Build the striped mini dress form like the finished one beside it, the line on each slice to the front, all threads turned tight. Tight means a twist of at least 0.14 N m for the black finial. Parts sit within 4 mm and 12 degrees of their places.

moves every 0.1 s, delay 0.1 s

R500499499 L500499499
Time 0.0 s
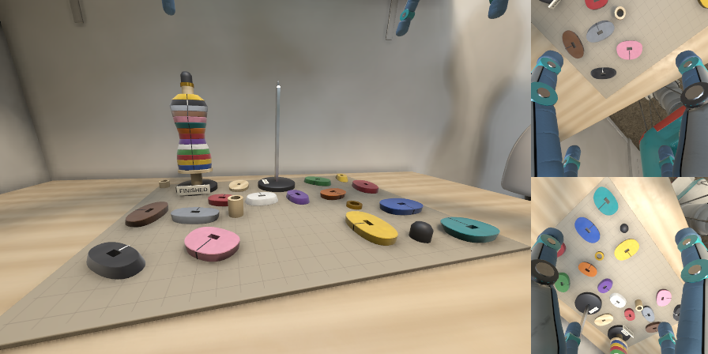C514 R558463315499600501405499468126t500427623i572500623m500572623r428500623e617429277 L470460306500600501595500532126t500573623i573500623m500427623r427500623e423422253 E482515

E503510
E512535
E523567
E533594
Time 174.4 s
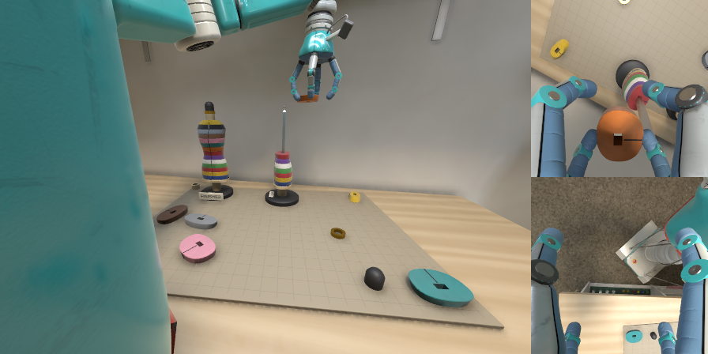C518 R578458214489594468436518575126t500427623i572500623m500572623r428500623e584418160 L525487374500600500457500410063t500537623i537500623m500461623r461500623e460457353 E556518

L467501523501525500500m500509498r510500498
L476503516501517500500m500510498
L488501508500510500500
L496500502r510500498
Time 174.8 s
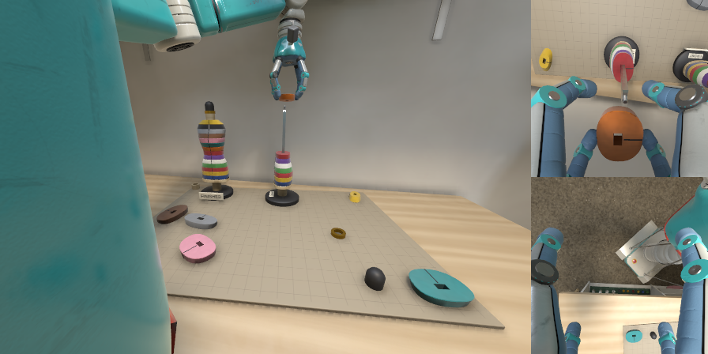C518 R578458214489594468436518575126t500427623i572500623m500572623r428500623e584418160 L511487385500600500425500434063t500537623i537500623m500461623r461500623e450457354 E556518

L500499499m500510498
Lm500511498r511500498
L499499498
L499501492501499499500
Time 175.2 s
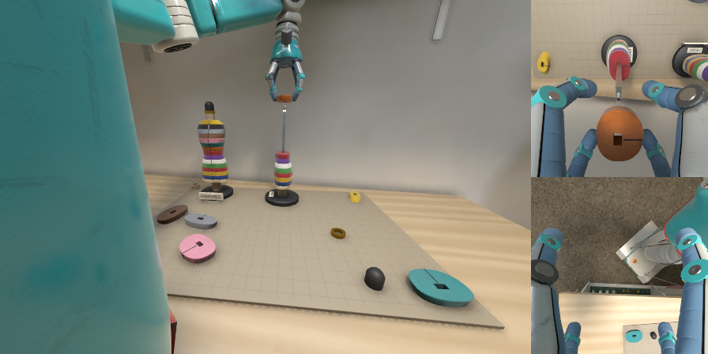C518 R578458214489594468436518575126t500427623i572500623m500572623r428500623e584418159 L510487385500600500424500435063t500537623i537500623m500461623r461500623e450458354 E556518

L498503486
L497503484500500499500m500512498r512500498
L498502486500500498500
L499502490
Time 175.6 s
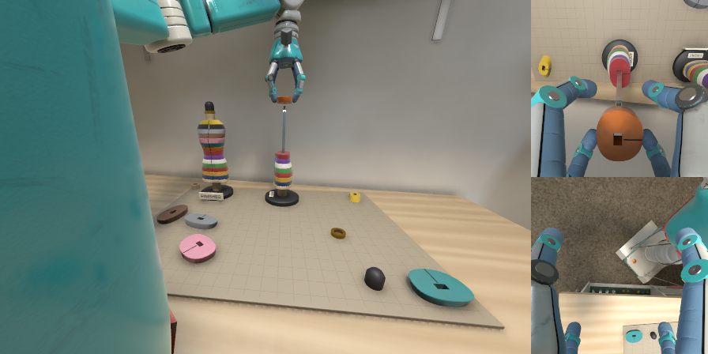C518 R578458214489594468436518575126t500427623i572500623m500572623r428500623e584418160 L510489381501600501424501435063t500537623i537500623m500461623r461500623e446458354 E556518

L499502494m500512497
L499506496m500513497r513500498
L499511498
L499512500
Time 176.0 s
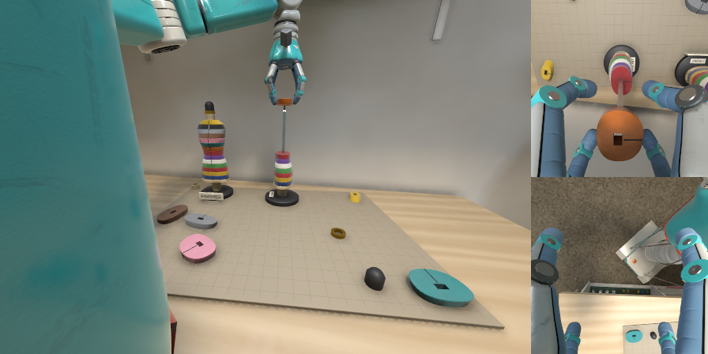C518 R578458214489594468436518575126t500427623i572500623m500572623r428500623e584418160 L510491378502600501424502435062t500537623i537500623m500462623r461500623e444458353 E556518

L499510500
L499506499r514500497
Lm500513497
hold
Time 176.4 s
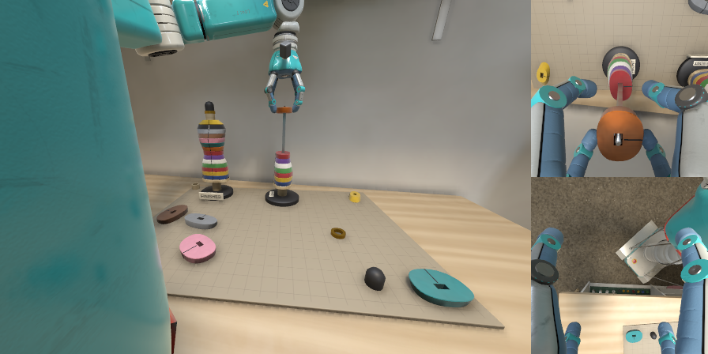C518 R578458214489594468436518575126t500427623i572500623m500572623r428500623e584418159 L510496378502600501424502435062t500537623i537500623m500462623r461500623e442460354 E556518

hold
L499507499504500499500r515500497
L499515499508499499500m500514497
L499518498512499499500
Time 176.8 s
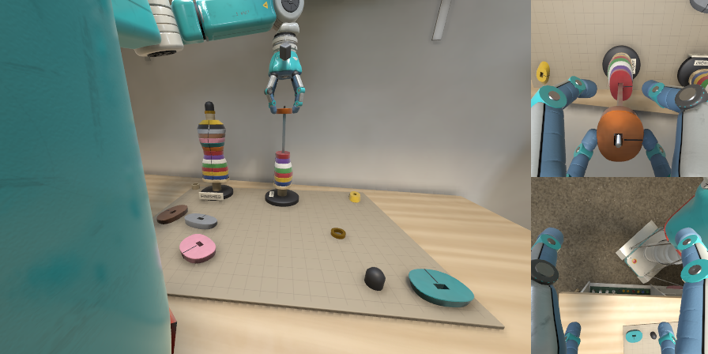C518 R578458214489594468436518575126t500427623i572500623m500572623r428500623e584418159 L510497378503600503424504435062t500537623i537500623m500462623r461500623e441460353 E556518

L500516498516500499500r515500496
L499516498518500499500
L499516498518500498500r516500496
L499519499516500499500
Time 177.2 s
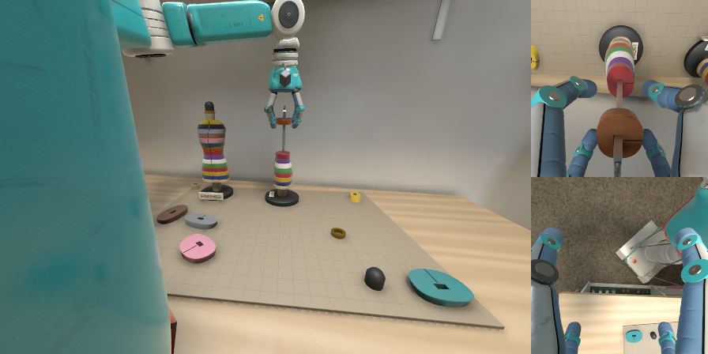C518 R578458214489594468436518575126t500427623i572500623m500572623r428500623e584418159 L510505378504596526425520437062t500537623i537500623m500462623r462500623e437461353 E556518

L499523499513499499500
L499531499505499499500m500515497
L499537499497500500500
L499533499495501501500r516500497
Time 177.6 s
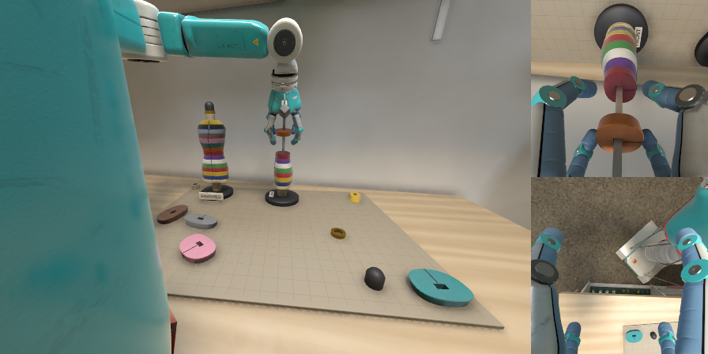C518 R578458214489594468436518575126t500427623i572500623m500572623r428500623e584418160 L510516378505590543426532441062t500537623i537500623m500462623r462500623e435464353 E556518

L500523499496500500500e502503501
L500511499e500499500
L499501499499500500500e499500500
hold
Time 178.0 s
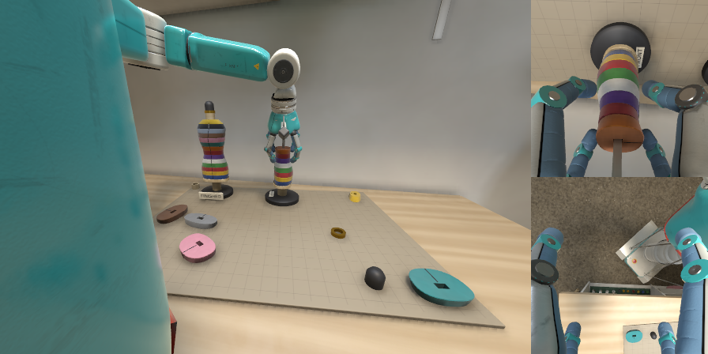C518 R578458214489594468436518575126t500427623i572500623m500572623r428500623e584418160 L510527378505592538426529439062t500537623i537500623m500462623r462500623e436466354 E556518

Lm500516497
Lt500504500i504500500m500512498r512500498
Lt500513500i513500500m500502500r502500500
Lt500520500i521500500m500491501r491500501
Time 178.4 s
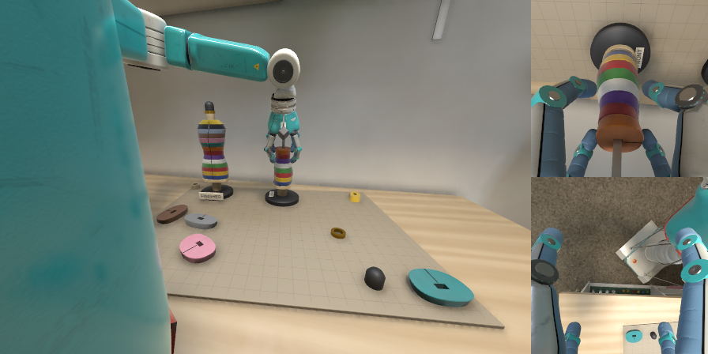C518 R578458214489594468436518575126t500427623i572500623m500572623r428500623e584418160 L510527378505593537426528439063t500538623i538500623m500461623r462500623e436466354 E556518

Lt500525500i526500500m500478502r478500502
Lt500520499i521500499m500472500r472500500
Lt500512499r478500499
Lr488500498
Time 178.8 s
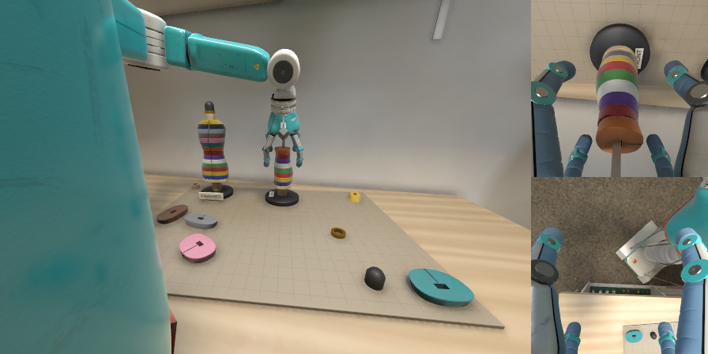C518 R578458214489594468436518575126t500427623i572500623m500572623r428500623e584418159 L510527378505593537426528439109t500565624i564500624m500442625r443500625e436466354 E556518

Lt500502500
hold
Lt500499500
L500497498t500499500
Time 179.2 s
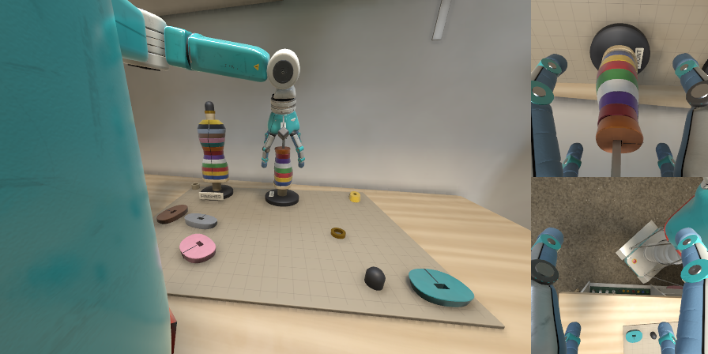C518 R578458214489594468436518575126t500427623i572500623m500572623r428500623e584418159 L510527378505593537426528439125t500570623i569500623m500431624r432500624e436466354 E556518

L499489492
L499481482
L501484466499500500500
L504493452497500500500
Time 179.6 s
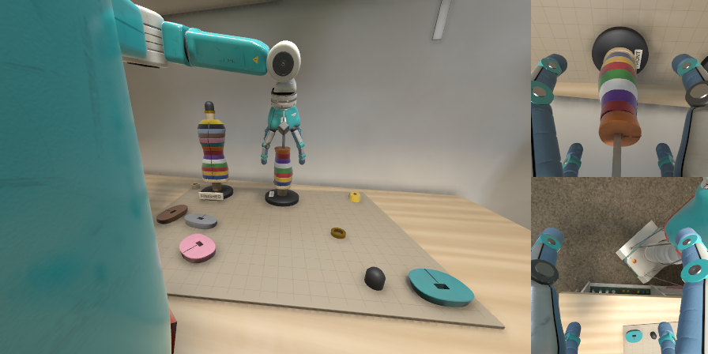C518 R578458214489594468436518575126t500427623i572500623m500572623r428500623e584418159 L510523374505593537426528439124t500569623i569500623m500431624r431500624e435465353 E556518

L512501447494500501500
L521506447492500501500
L527511448490500502500
L529514450489500502500
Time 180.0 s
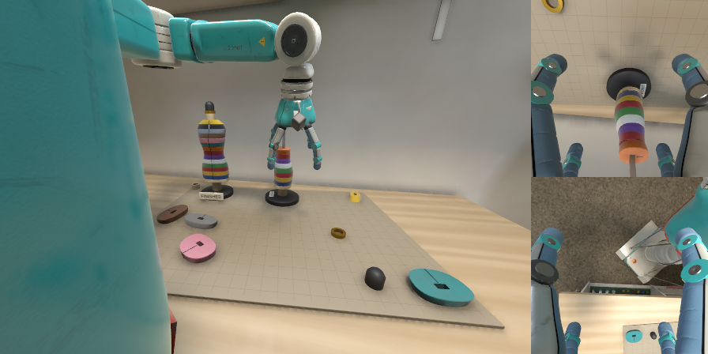C518 R578458214489594468436518575126t500427623i572500623m500572623r428500623e584418160 L515523352504595530425523437124t500569623i569500623m500431624r431500623e444466355 E556518

L531515453488500501500
L532516455488500501500e545516497
L532518456489500501500e546516493
L533519456491500501500
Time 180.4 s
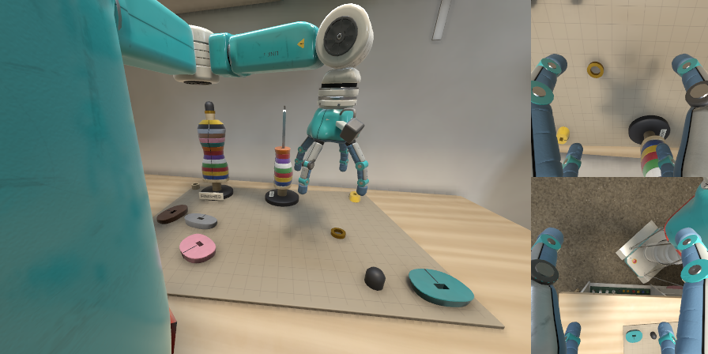C518 R578458214489594468436518575126t500427623i572500623m500572623r428500623e584418159 L529531331502599513425510434124t500569623i569500623m500431624r431500623e464474356 E556518

L533519457493500501500
L533519458494500501500
L534520459495500500500
L534521460497500500500
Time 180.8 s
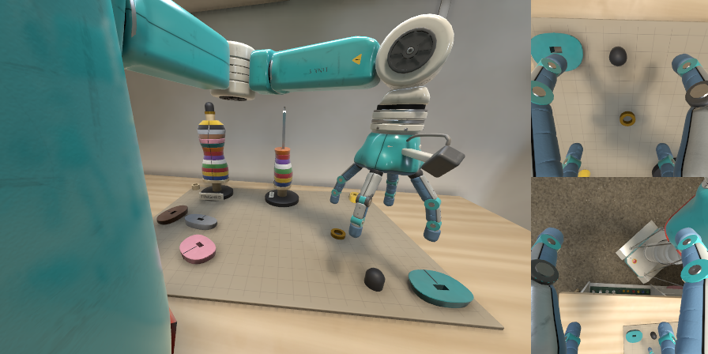C518 R578458214489594468436518575126t500427623i572500623m500572623r428500623e584418159 L544540312500600501425500434124t500569623i569500623m500431624r431500623e484483350 E556518

L533520462
L530518464499500499500
L524514472
L516510481
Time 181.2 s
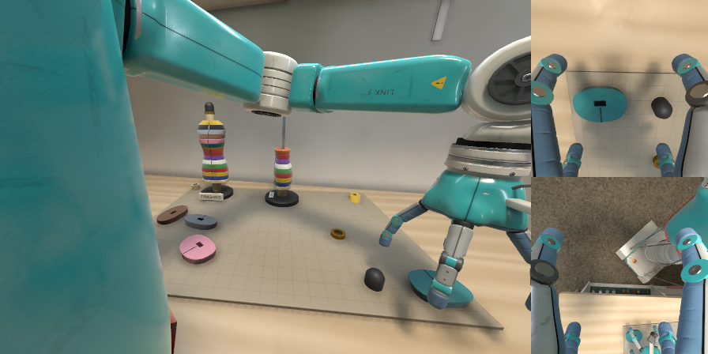C518 R578458214489594468436518575126t500427623i572500623m500572623r428500623e584418159 L560550293499600498425498434124t500569623i569500623m500431624r431500623e504491336 E556518

L508504490
hold
hold
hold
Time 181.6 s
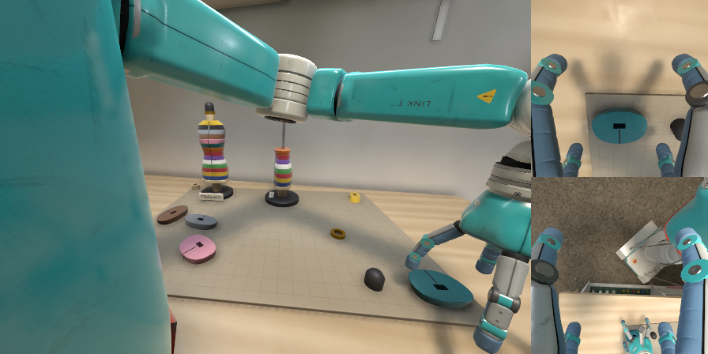C518 R578458214489594468436518575126t500427623i572500623m500572623r428500623e584418159 L564552290500600498425498434124t500569623i569500623m500431624r431500623e506492334 E556518

hold
L499510501500499500500
L499521503
L499523502
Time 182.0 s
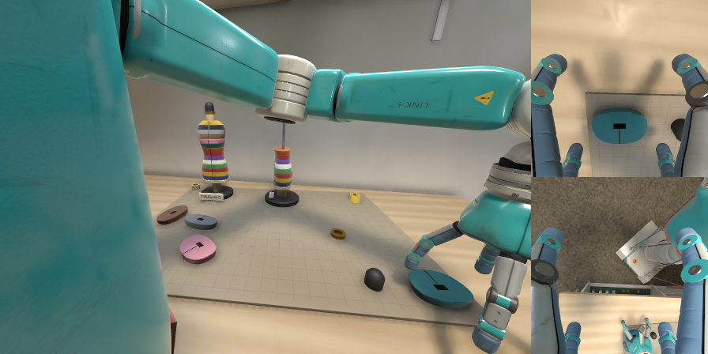C518 R578458214489594468436518575126t500427623i572500623m500572623r428500623e584418159 L564556290500600498426498433124t500569623i569500623m500431624r431500623e506495333 E556518

L500519500
L500510499
hold
hold
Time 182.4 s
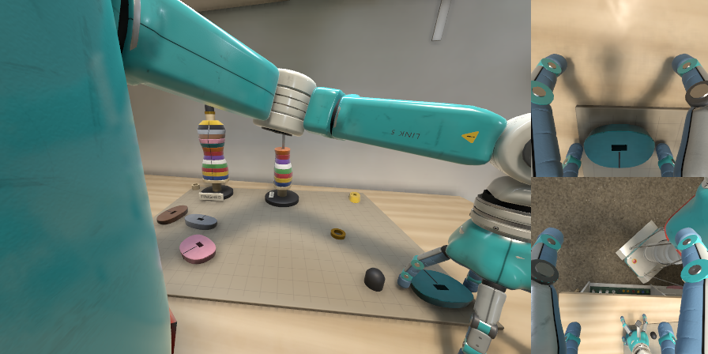C518 R578458214489594468436518575126t500427623i572500623m500572623r428500623e584418159 L564563290500600498426498433124t500569623i569500623m500431624r431500623e505497333 E556518

hold
Lt500495500i494500500m500507499r508500499
Lm500510499r509500499
Lt500495500i495500500m500503499r504500499
Lt500497500i495500500r499500500
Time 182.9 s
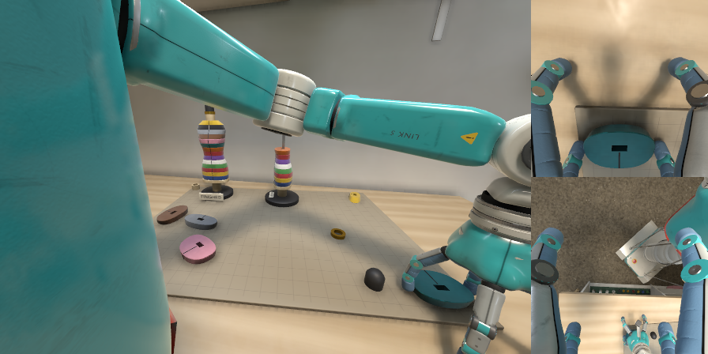C518 R578458214489594468436518575126t500427623i572500623m500572623r428500623e584418159 L564563290500600498426498433113t500564623i564500623m500438623r438500623e505497333 E556518

Lt500498500
Lt500498500
Lm500502500r502500500
Lt500496501i491500501m500511502r511500502
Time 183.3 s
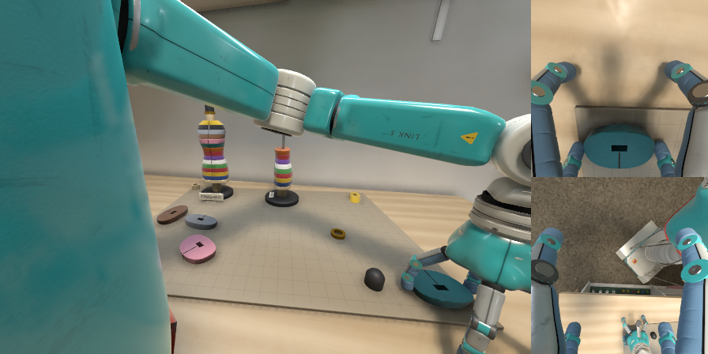C518 R578458214489594468436518575126t500427623i572500623m500572623r428500623e584418159 L564563290500600498426498433112t500561623i560500623m500436623r436500623e505497333 E556518

Lt500498500i499500500m500504500r504500500
Lt500496501i493500501m500509502r508500502
Lt500490500i484500500m500519501r518500501
Lt500485501i476500499m500527501r526500501
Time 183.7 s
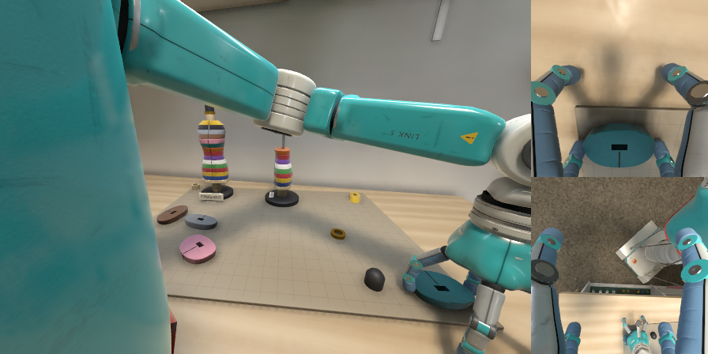C518 R578458214489594468436518575126t500427623i572500623m500572623r428500623e584418159 L564563291500600498426498433104t500557624i554500624m500440623r439500623e505497333 E556518

L499492500t500504499i508500499m500501499r501500499
L499481500500499500500
L498472506500496500500
L495467515500492500500m500502500r503500500
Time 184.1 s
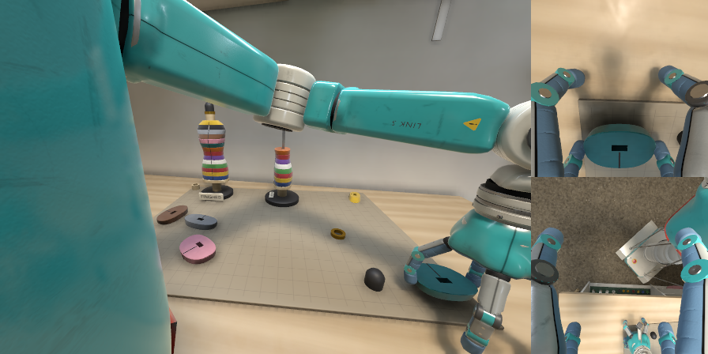C518 R578458214489594468436518575126t500427623i572500623m500572623r428500623e584418159 L564558291500600497427498432105t500557623i554500624m500439622r439500622e505496333 E556518

L491463525500488500500
L489458532500484500500m500503501r504500501
L489455535500482500500
L488456536500481501500m500504501r504500501
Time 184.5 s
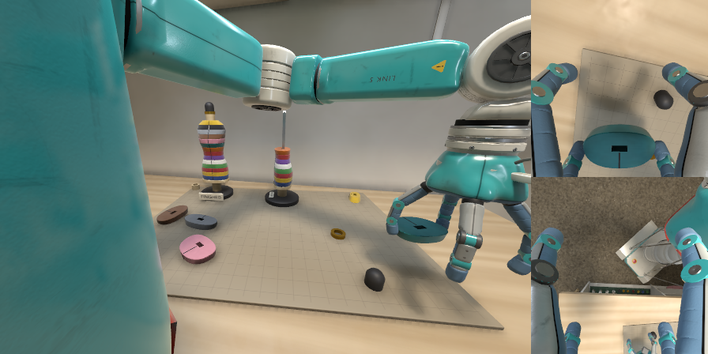C518 R578458214489594468436518575126t500427623i572500623m500572623r428500623e584418159 L560541303501600497442498419107t500559623i559500623m500439622r439500622e499487340 E556518

L488456537500481501500r504500501
L488456539500482500500m500505501r505500501
L487456539500482500500
L485457539500483500500
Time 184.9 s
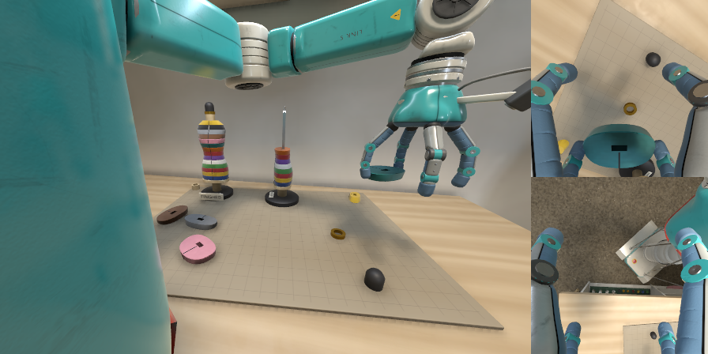C518 R578458214489594468436518575126t500427623i572500623m500572623r428500623e584418159 L555522320501600497467498406107t500559623i559500623m500439623r440500623e488476348 E556518

L484458540501484500500m500506502r505500501
L483459540501484501500
L482460540500486501500r506500501
L479461541500488500500m500507501
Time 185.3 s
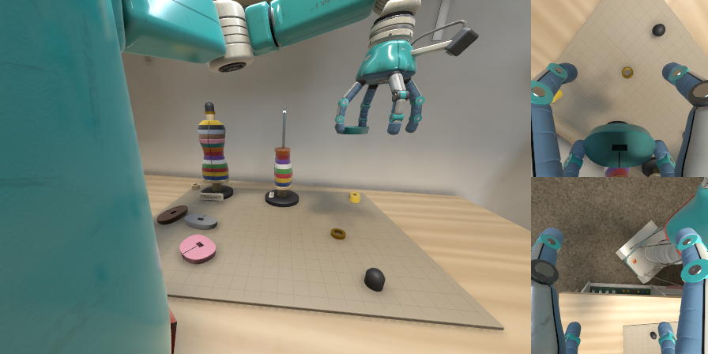C518 R578458214489594468436518575126t500427623i572500623m500572623r428500623e584418159 L547504337501600498492498400107t500559623i559500623m500439623r439500623e478467351 E556518

L476464542501488500500e475478502
L472469543501487500500e474477501
L469476545500484500500m500507501r507500502
L467483548500478500500
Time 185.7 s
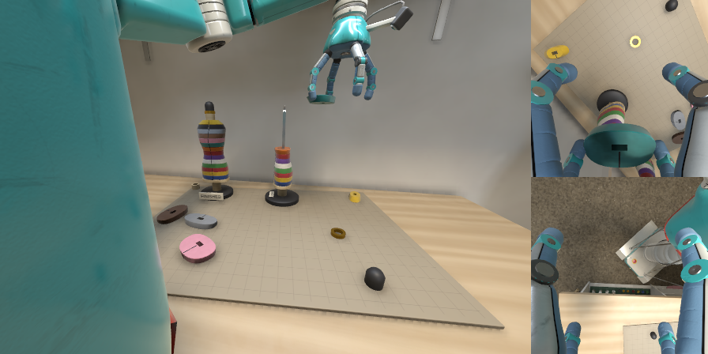C518 R578458214489594468436518575126t500427623i572500623m500572623r428500623e584418160 L536489356502600498511498401106t500559623i559500623m500440623r439500623e467458352 E556518

L465491549500473500500
L465497548501470501500r508500501
L469500541501472501500m500508500
L476501531500478500500
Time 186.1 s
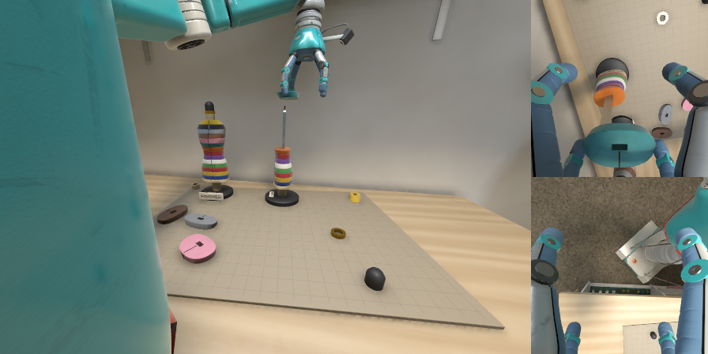C518 R578458214489594468436518575126t500427623i572500623m500572623r428500623e584418159 L521486377502600499551498414106t500559623i559500623m500440623r440500624e457456353 E556518

L484501519500486500500
L493500507501494500500
Lr508500500
L500498499m500508501r509500500
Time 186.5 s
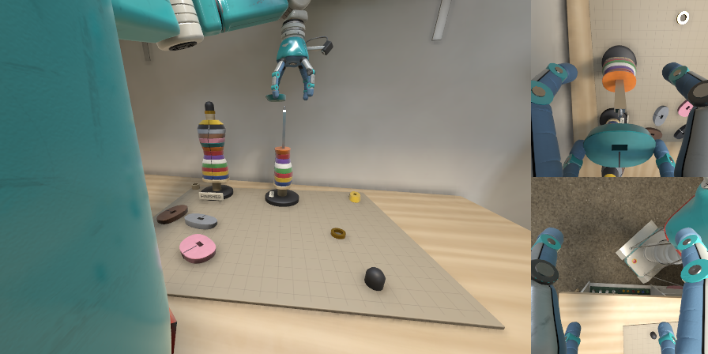C518 R578458214489594468436518575126t500427623i572500623m500572623r428500623e584418159 L515487384503600500565498424106t500559623i559500623m500440623r440500623e453457354 E556518

hold
hold
L504501499500500501500
L509503498500500502500m500509501
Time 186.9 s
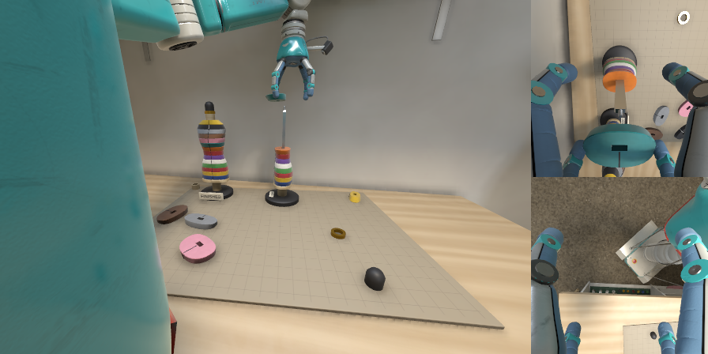C518 R578458214489594468436518575126t500427623i572500623m500572623r428500623e584418159 L516487384502600500565498424106t500559623i559500623m500440623r440500623e454457354 E556518

L510503498500500502500r509500501
L509503498500500502500
L506502499
L503502499500500501500m500509502
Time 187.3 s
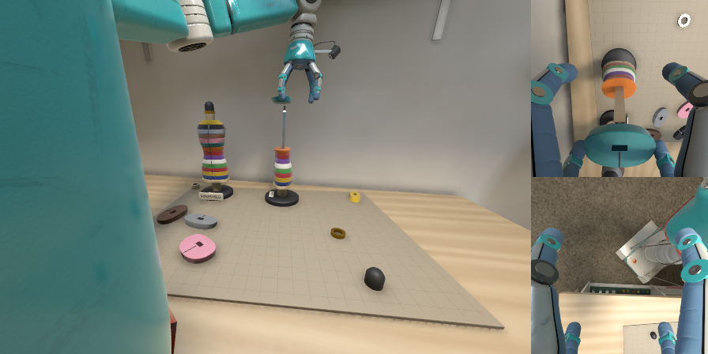C518 R578458214489594468436518575126t500427623i572500623m500572623r428500623e584418159 L520489384499600500565500424106t500559623i559500623m500440623r440500623e458457353 E556518

L501506499r509500502
L499511499m500510502
L499512500
L499510500r510500501
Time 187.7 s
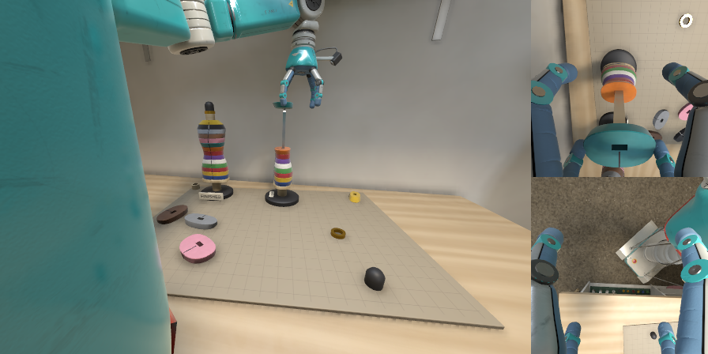C518 R578458214489594468436518575126t500427623i572500623m500572623r428500623e584418159 L521493384499600500565501424106t500559623i559500623m500440623r440500623e458459354 E556518

L499506499
hold
Lm500510501
Lr510500501
L499500500
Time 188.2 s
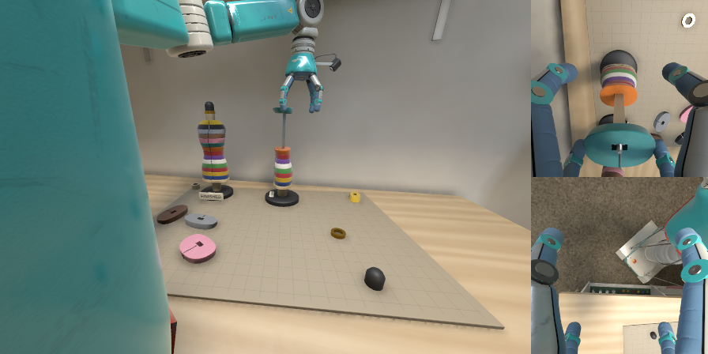C518 R578458214489594468436518575126t500427623i572500623m500572623r428500623e584418159 L521496384499600500565501424106t500559623i559500623m500440623r440500623e458460354 E556518

L500509500500500502500
L500520499500500505500r511500501
L500528499501500508500
L500532500501500511500
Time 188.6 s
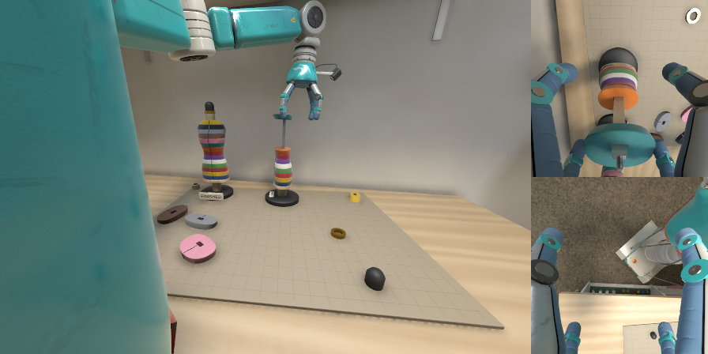C518 R578458214489594468436518575126t500427623i572500623m500572623r428500623e584418159 L521502384494600500565504424106t500559623i559500623m500440623r440500623e459462354 E556518

L500536499501500508500m500511500
L500537499
L499531499e499509502
L499521499500500500500m500511501
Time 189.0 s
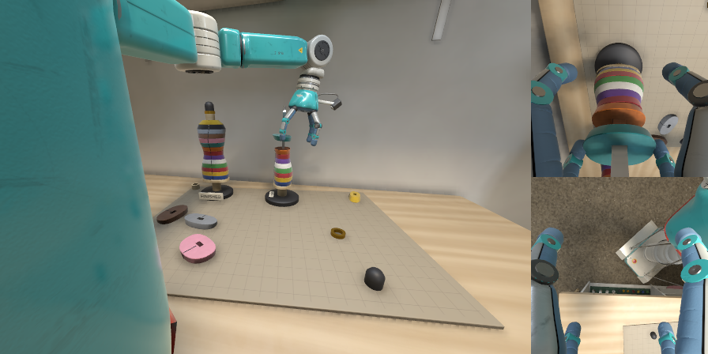C518 R578458214489594468436518575126t500427623i572500623m500572623r428500623e584418159 L521518384484599501564511424105t500559623i559500623m500440623r440500623e462468355 E556518

L500509500
hold
L499499499
hold
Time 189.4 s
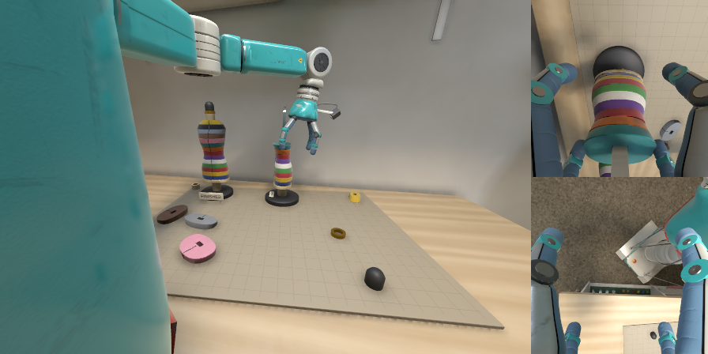C518 R578458214489594468436518575126t500427623i572500623m500572623r428500623e584418159 L521522384484599501564511424105t500559623i559500623m500441623r440500623e462469355 E556518

Lm500511502
Lt500504500i504500500m500507503r507500502
Lt500510500i511500500m500499504r499500503
Lm500497503r497500503
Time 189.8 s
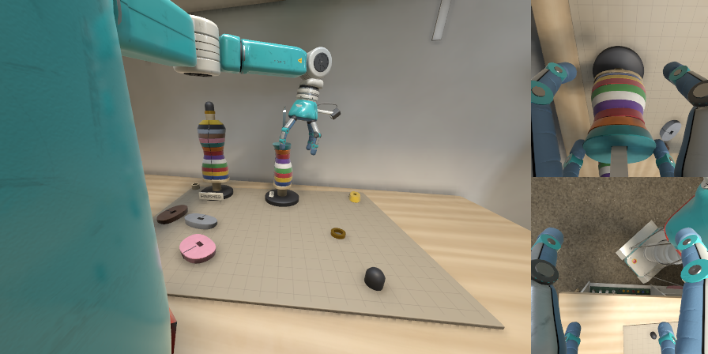C518 R578458214489594468436518575126t500427623i572500623m500572623r428500623e584418159 L521522384484599501564511424109t500562623i561500623m500440624r440500623e462469355 E556518

Lt500506500m500497502r496500502
Lm500497500r497500500
Lm500496498r496500498
L501497500m500495498r495500498
L508489499m500496498
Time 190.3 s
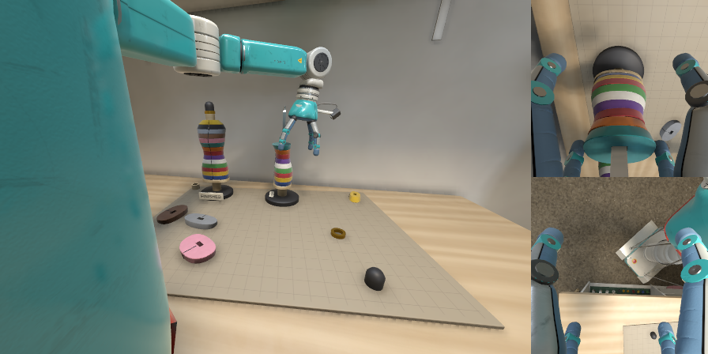C518 R578458214489594468436518575126t500427623i572500623m500572623r428500623e584418159 L521522384484599501564511424122t500570623i570500623m500435625r435500625e462469355 E556518

L517481498r497500499
L529483493500500499500
L535492486500501498500
L526501473500504495500
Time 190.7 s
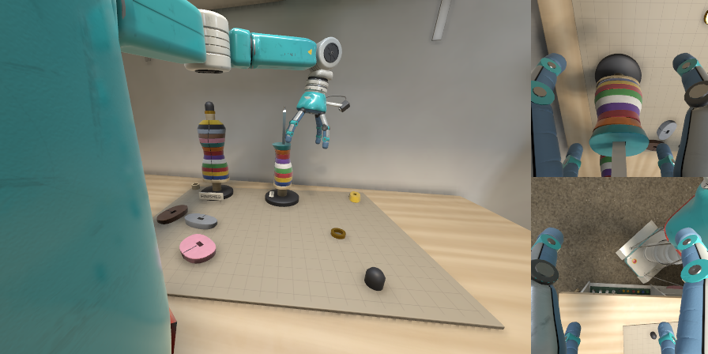C518 R578458214489594468436518575126t500427623i572500623m500572623r428500623e584418160 L528517382485599500564510424126t500570623i570500623m500431624r431500624e470468354 E556518

L511507460499507492500
L490513450499512493500
L476517446498516494500
L467518451497517492500
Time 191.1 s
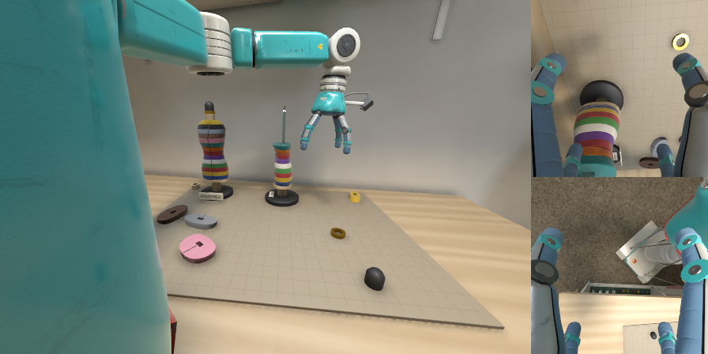C518 R578458214489594468436518575126t500427623i572500623m500572623r428500623e584418159 L534520366494600501556505417126t500570623i570500623m500431623r430500623e466469355 E556518

L463516459496515490500
L467512469496512491500
L476508479496508493500
L488504490497504496500
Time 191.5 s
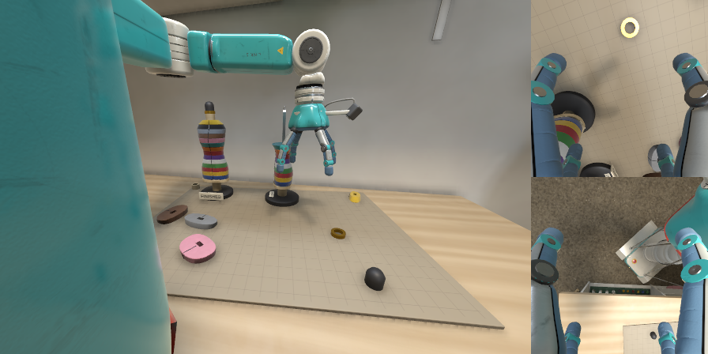C518 R578458214489594468436518575126t500427623i572500623m500572623r428500623e585418159 L521528348507600498536495407126t500570623i570500623m500431623r430500623e445469356 E556518

L496501497
hold
L499499500
hold
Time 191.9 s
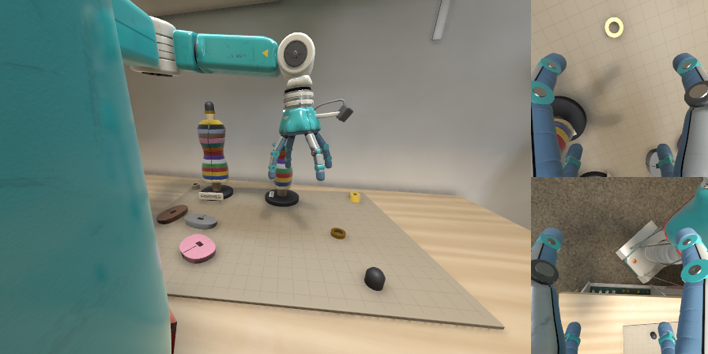C518 R578458214489594468436518575126t500427623i572500623m500572623r428500623e584418160 L518529346510599495532492406126t500570623i570500623m500431623r430500623e441469355 E556518

hold
hold
L499499500
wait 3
R499498499
R499495499e505500501 L500500500e500496500
R499490500e508499501 Le501493500
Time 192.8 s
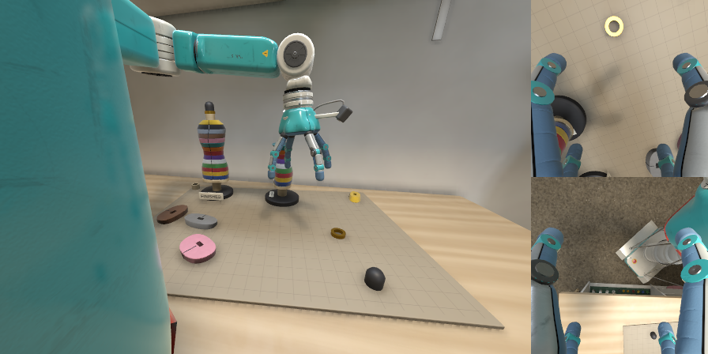C518 R578458214489594468436518575126t500427623i572500623m500572623r428500623e584418159 L518529346510599495532492406126t500570623i570500623m500431623r430500623e440469355 E556518

R500487500e507495501 Le501492500
R499484499e506492501 Le501491500
R499482499e505488501 Le501490500
R499481499e502484501 Le501489501
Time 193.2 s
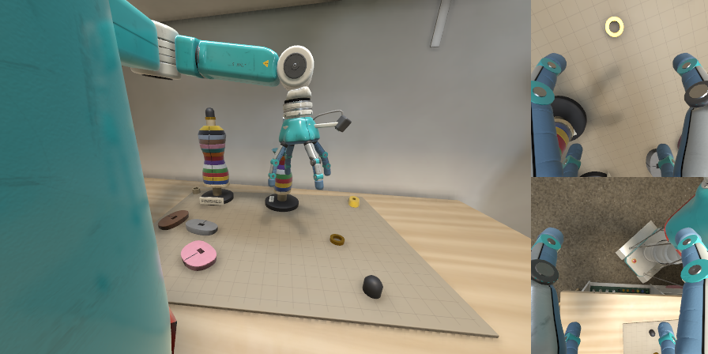C518 R578458214489594468436518575126t500427623i572500623m500572623r428500623e587421160 L518535346510599495532492406126t500570623i570500623m500431623r430500623e441471355 E556518

R499480500e500482500 L499499499e501489500
R499481500e500483501 Le501490500
R499483500e500484500 Le501491500
R500486500e500487500 L499498500e501493500
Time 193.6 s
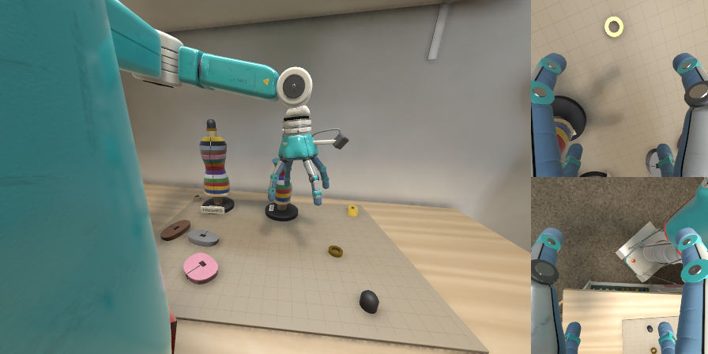C518 R578458214489594468436518575126t500427623i572500623m500572623r428500623e588422160 L518543346510599495532492406126t500570623i570500623m500431623r430500623e442474355 E556518

R500489499e500490500 Le501494500
R499493499e500494500
hold
hold
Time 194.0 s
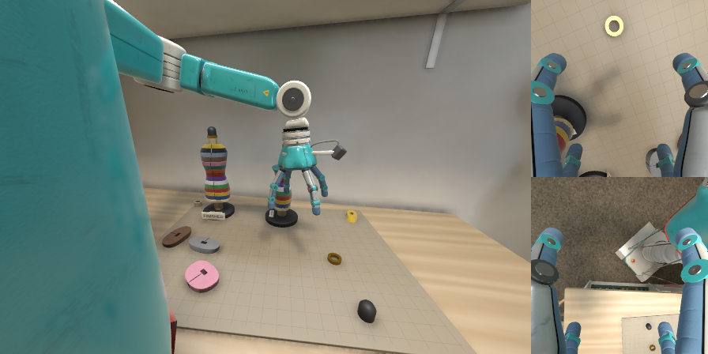C518 R578459214489594468436518575126t500427623i572500623m500572623r428500623e588422160 L518548346510599495532492406126t500570623i570500623m500431623r430500623e443476356 E556518

hold
hold
L487503496498500495500t500492500i493500500m500506500r506500500
L474509491496500491500t500488500i488500500m500511500r511500500
L463513486495500490500t500493500i496500500m500504500r504500500
